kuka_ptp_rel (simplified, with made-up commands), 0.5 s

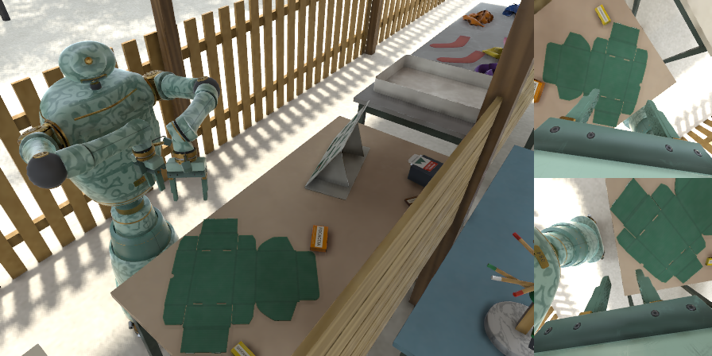R joints 114 24 -99 125 -111 96 -21, 343 -56 311, 10 1 -100, 99 2 10, 44. L joints 110 2 -93 68 -108 94 -15, 535 -71 370, 16 -21 -96, -80 -60 0, 80. Torso joints 372. Base. Camera 1260 -621 1178, -47 60 -65, 80 59 -3

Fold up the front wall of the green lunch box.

R: PTP_REL {A1 0.69, A2 -0.17, A3 0.56, A4 2.26, A5 -1.46, A6 0.43, A7 2.51}
L: PTP_REL {A1 2.23, A2 1.14, A3 -1.13, A4 4.05, A5 0.86, A6 -1.92, A7 3.52}
SET_torso({t1 -41.6})
